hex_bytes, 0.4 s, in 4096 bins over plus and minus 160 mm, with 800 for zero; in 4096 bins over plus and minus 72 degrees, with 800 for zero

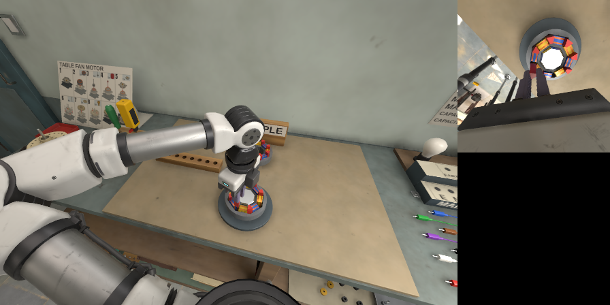R 26 428 296, -1 100 0, 59 0 81, 12. Base. Head 14 43. Camera 552, 0 68 74, 100 0 0

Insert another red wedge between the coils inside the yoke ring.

7FC8048BC800800800FFF800800800800800
